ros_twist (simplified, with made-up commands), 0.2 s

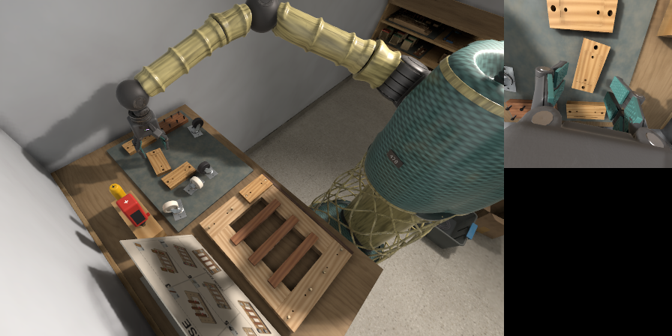R 926 -373 963, 1 0 -100, 97 24 1, 74. Base. Camera 821 259 1652, -25 -52 -81, -94 33 8

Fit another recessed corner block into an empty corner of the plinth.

twist: {linear: {x: 0.001, y: -0.001, z: -0.025}, angular: {x: 0.01, y: 0.01, z: -0.01}}
gripper: {position: 0.074}
cmd_vel: {linear: {x: 0.000, y: 0.000}, angular: {z: 0.00}}
